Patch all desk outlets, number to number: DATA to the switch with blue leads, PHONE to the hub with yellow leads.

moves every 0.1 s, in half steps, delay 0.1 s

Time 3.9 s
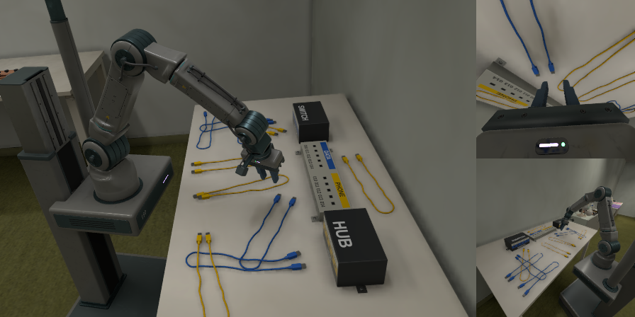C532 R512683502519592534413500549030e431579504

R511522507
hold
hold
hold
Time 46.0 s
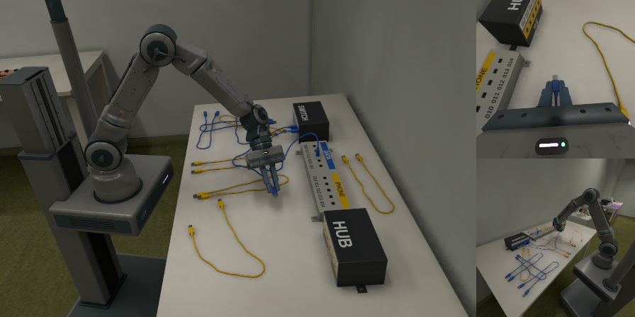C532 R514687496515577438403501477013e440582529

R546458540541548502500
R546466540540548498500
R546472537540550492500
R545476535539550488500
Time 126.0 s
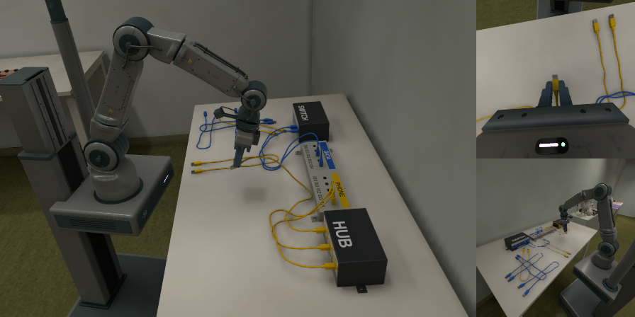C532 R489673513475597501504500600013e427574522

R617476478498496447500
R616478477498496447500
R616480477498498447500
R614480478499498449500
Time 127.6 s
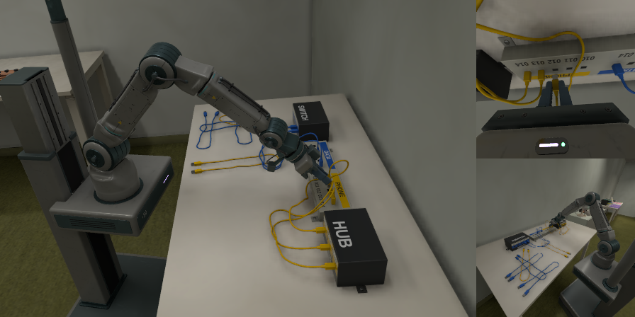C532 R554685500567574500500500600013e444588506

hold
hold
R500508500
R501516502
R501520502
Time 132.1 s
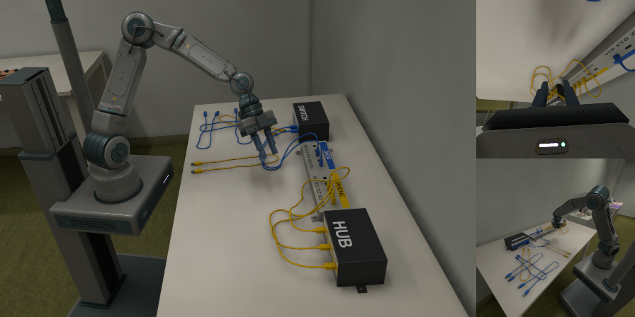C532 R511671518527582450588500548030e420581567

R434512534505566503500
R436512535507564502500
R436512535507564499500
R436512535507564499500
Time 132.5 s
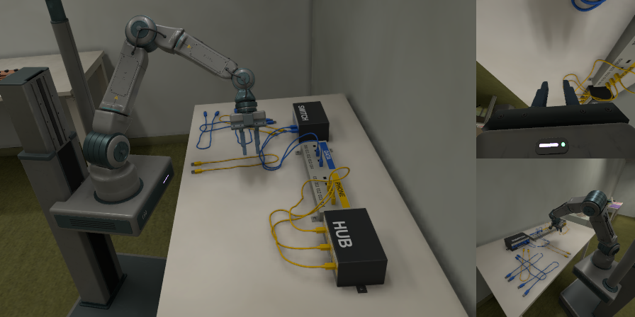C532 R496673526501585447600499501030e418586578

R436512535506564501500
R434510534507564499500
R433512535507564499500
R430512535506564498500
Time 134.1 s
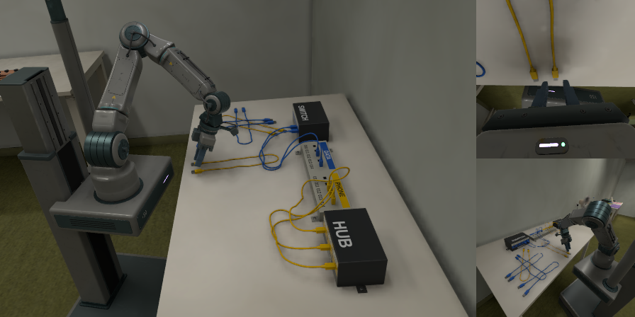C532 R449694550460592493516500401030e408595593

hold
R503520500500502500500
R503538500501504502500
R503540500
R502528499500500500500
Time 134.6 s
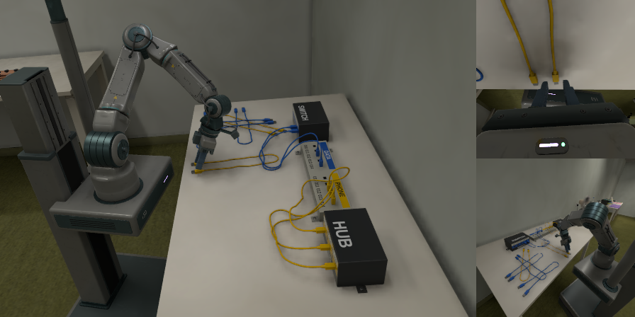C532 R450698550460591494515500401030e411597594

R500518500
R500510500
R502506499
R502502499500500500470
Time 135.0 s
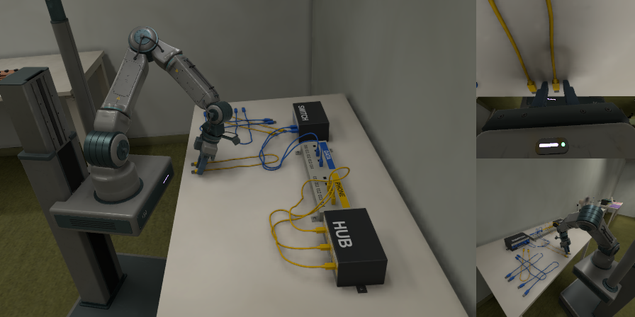C532 R450703550459591494515500401030e414599595

hold
hold
hold
R500494500
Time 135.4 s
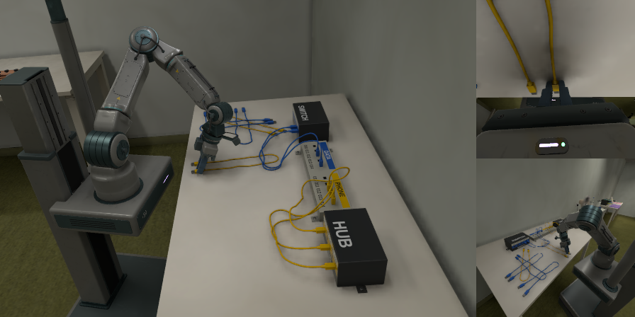C532 R450703550459591494515500401013e414600595

R502464496500496500500
R505430488500488500500
R513408469500472500500
R525408446500454500500
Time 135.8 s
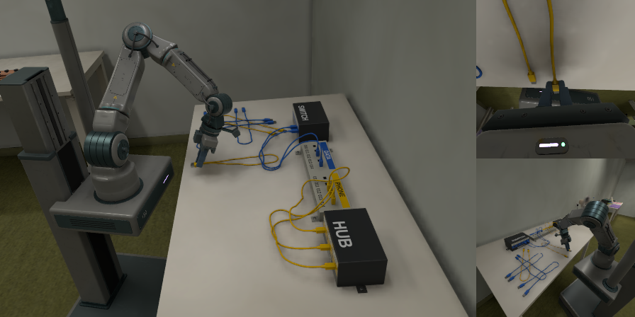C532 R451693548460591492521500402013e410595593

R539436421500442500500
R546470402498438501500
R548490395498436501500
R545496395500434500500
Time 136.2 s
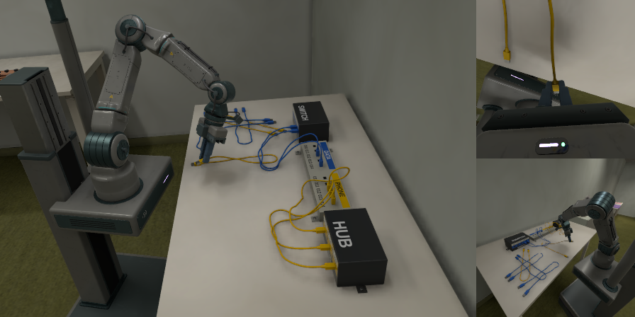C532 R460681531467591476560501420013e410587584

R542498397499432498500
R540500402499432498500
R537500404500432500500
R537498404500432500500
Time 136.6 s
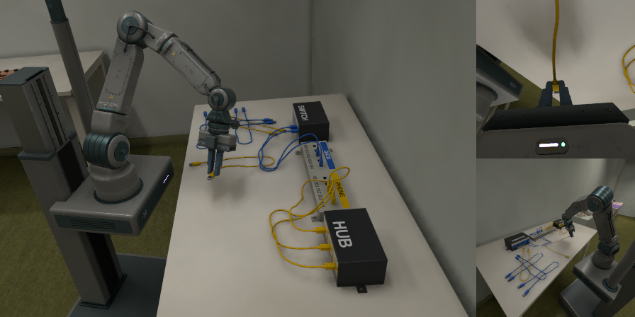C532 R469681509482591463591501458013e415581573

R543498407499432498500
R551498414499432498500
R560496422500432500500
R568494425502432499500
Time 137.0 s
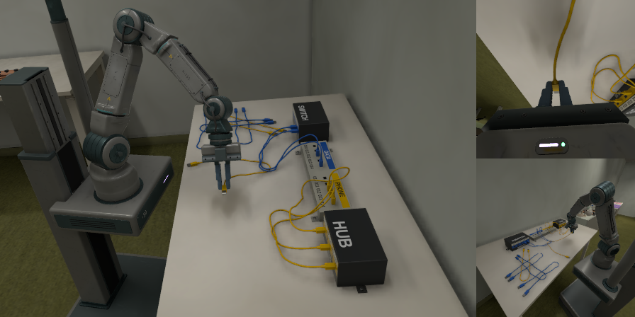C532 R478680490502591459600501507013e418575557

R571494426500434497500
R572494424500434497500e529498419
R575494422500432500500e536506421
R577494418500432500500e540512417
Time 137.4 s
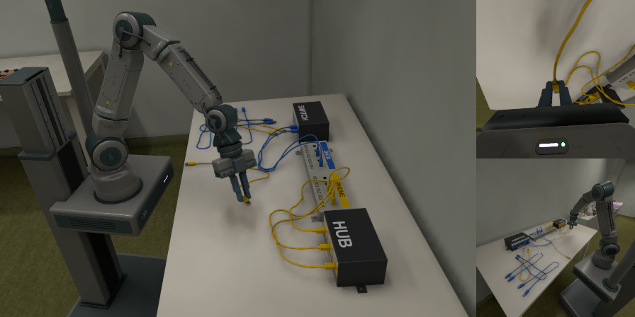C532 R494679474522591466584500554013e423573539

R576494419499438498500e539518413
R574494423500442497500e534522407
R580494421502442499500
R591494409500438500500
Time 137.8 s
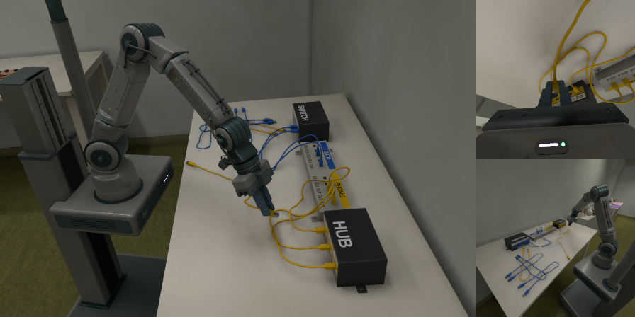C532 R510677456534591479552501586013e431577521

R597502404500438500500
R597512404502440499500
R580536424502452499500
R551566452502470499500
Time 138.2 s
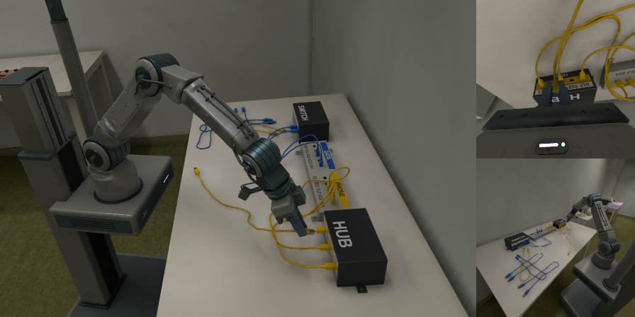C532 R530679436540592496510501600013e443591496

R527574480500484497500
R512562495
R503540500500498500500
R500518503
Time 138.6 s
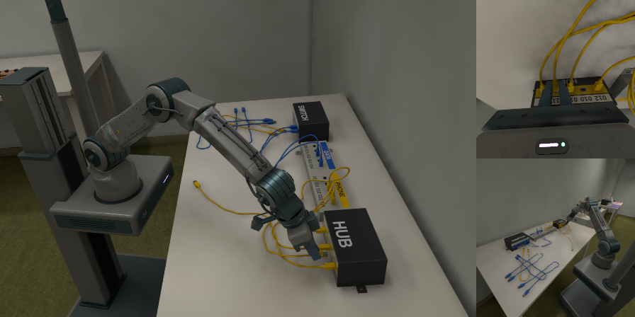C532 R535692432541591500499500600013e449603485

hold
hold
hold
hold
R507502502504502499500
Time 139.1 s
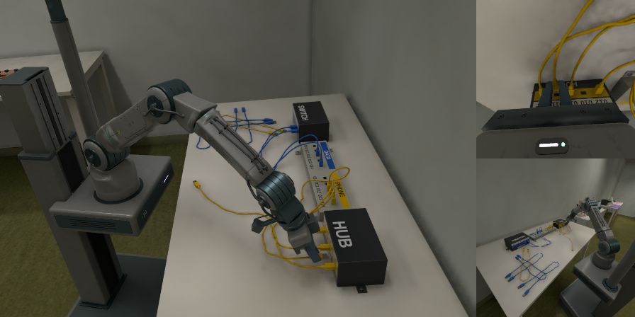C532 R535693432541591500499500600013e450604485

R515502503506504498500
R518504500
R520500502502502499500
R521500501500502497500
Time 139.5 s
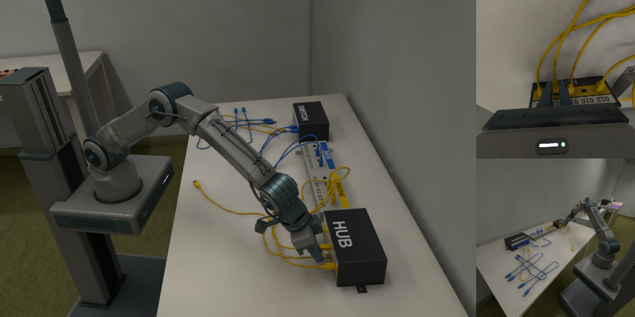C532 R537694432542591502500498600013e451606484

R524500504
R521500503
R515500503499498496500
R515500503
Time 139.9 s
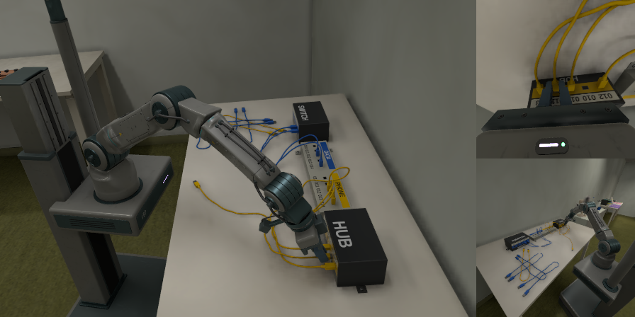C532 R540694432541591502501497600013e452609484

R514500504
R515500506
R521500506501500494500
R526500507
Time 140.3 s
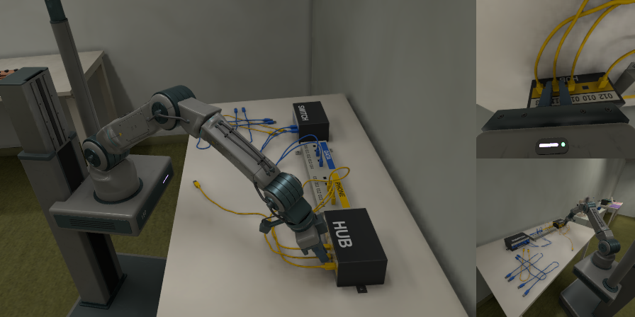C532 R540694432542591501501498600013e452608484

R530500509501500492500
R535502510500500490500
R535502510500498490500
R539502512
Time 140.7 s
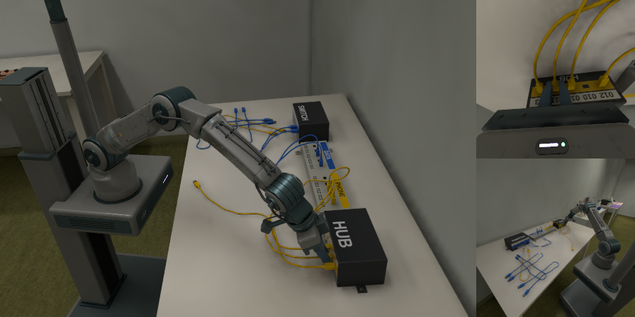C532 R541694432543590502502498600013e453609484

R539502512501500489500
R535502510500500490500
R519502507501500494500
R504500505500500500500
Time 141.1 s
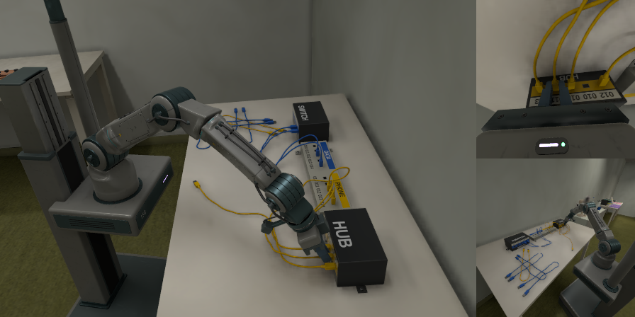C532 R541694432544590501501498600013e453609484

R501500504
hold
R504500505
hold
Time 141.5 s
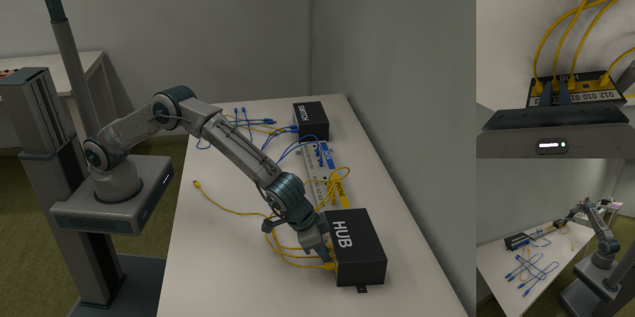C532 R541694432543590501501499600013e453608484

R501500502500500500500
hold
hold
hold
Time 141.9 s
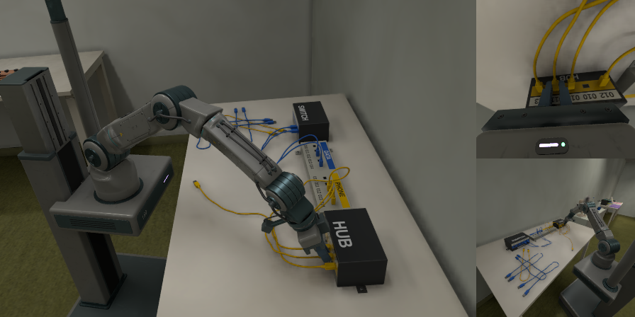C532 R541694432543590501502499600013e453608484

R500500500 B500500500
hold
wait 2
R501500502500500500510
hold
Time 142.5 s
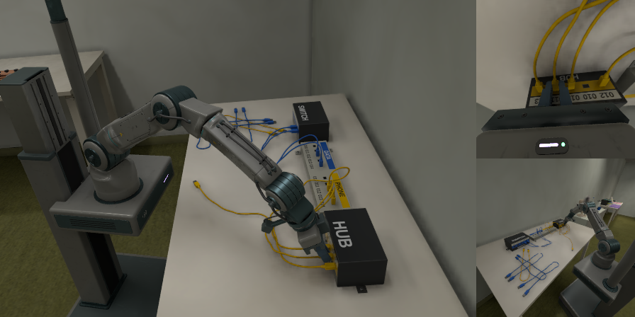C532 R541694432543590501501499600013e452608484

hold
R499500498
hold
R490480500502500499500
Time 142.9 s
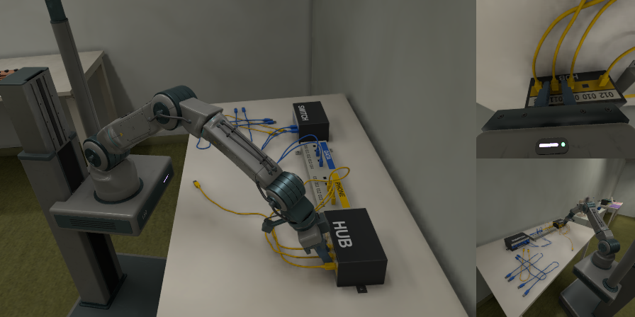C532 R541694432543590501501499600023e453608484

R476448502
R468414508502494499500
R471394521502484499497
R482402551500470497500
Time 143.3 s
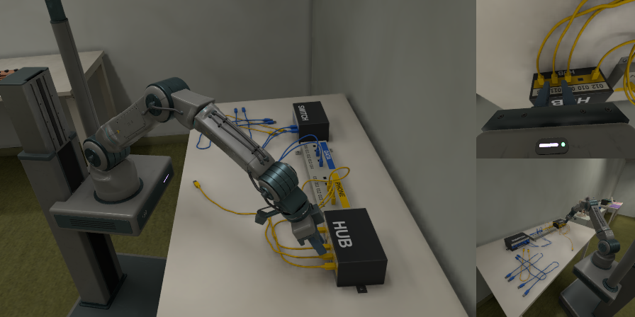C532 R537684433544590502500498600023e448602486

R492428590502456496500
R499458615502448496500
R503482625502442493500
R504496630504438492500
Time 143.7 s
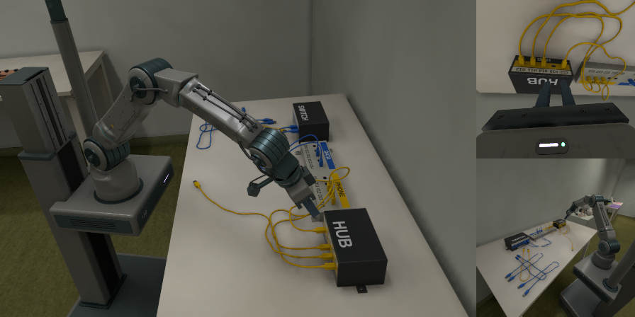C532 R535667450544588515471498596020e440591490

R501500629505438493500
R499510628506438495500
R501522627506436495500e520510512
R504550611506440495500
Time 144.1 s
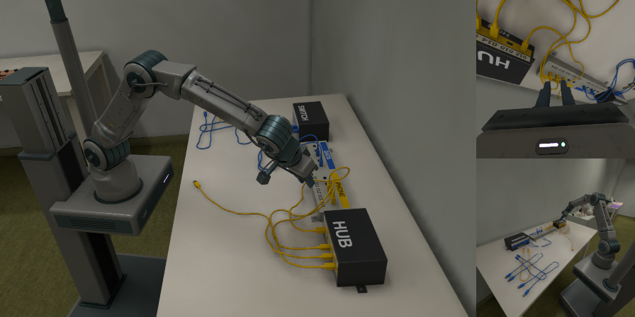C532 R535667478537585537431499572020e438588493

R503578591506444498500
R500594562506452498500
R501592538506462498500
R499576524504476499500
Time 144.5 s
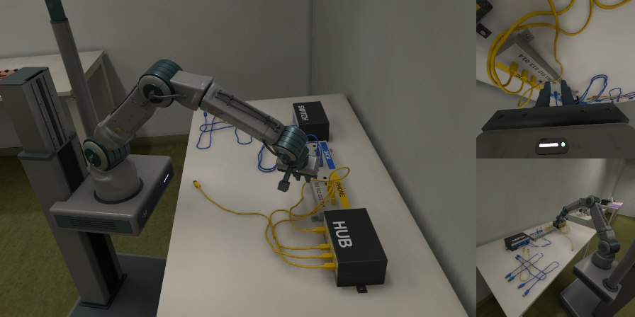C532 R536682498520583552407499538020e447597492

R499558514502488499500
R499534508
hold
hold
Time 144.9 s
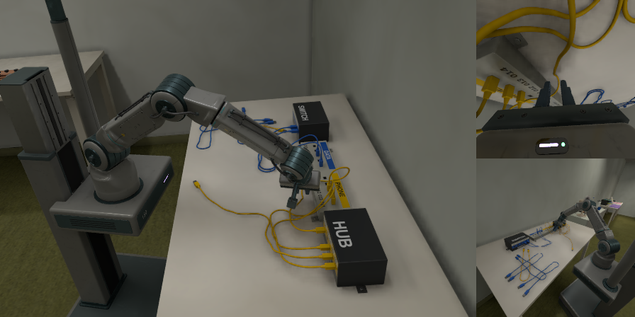C532 R535695502515582556404499526020e452604489

hold
hold
R497516500
R497532500497502500500
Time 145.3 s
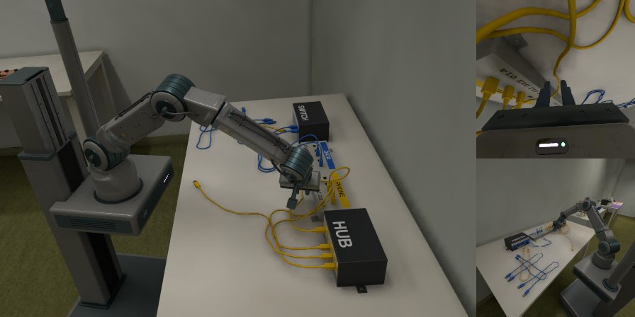C532 R535695502515582556404499527020e452604489

R497536500
R498526501
R500516500
R500510500
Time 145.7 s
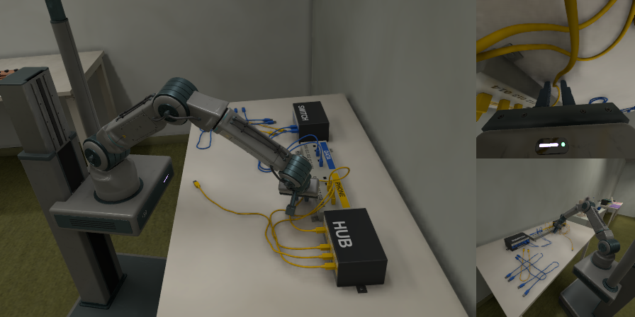C532 R535702502515582555404500528020e453606488

hold
hold
R500506500501500502480
hold
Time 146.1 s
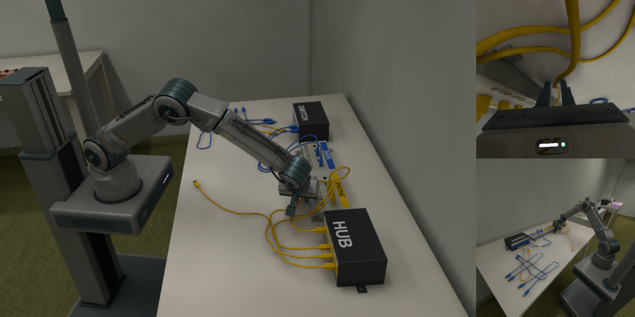C532 R535702502516582555404500528020e453606488

hold
hold
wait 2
R489486496
R476468486497498503500
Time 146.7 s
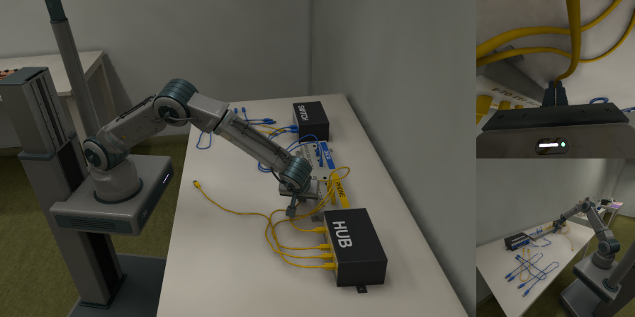C532 R535702502516582555404500528003e454607488

R453456469483492504500
R433464454467484507500
R421480446458478509500
R417498441451476510500
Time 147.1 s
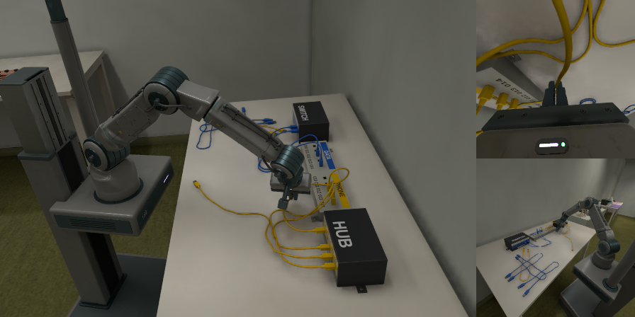C532 R526695496510589545402500522003e447597491

R418506438447474508500
R418510438450474505500
R424520443461482503500
R436532454474488500500
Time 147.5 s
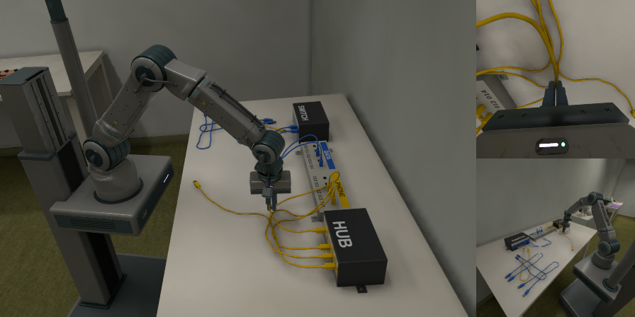C532 R508696483501599512400500504003e440586501

R453536469e495494507
R469532481496498501540e503502500
R485520492498500501540
R496508495500500500524
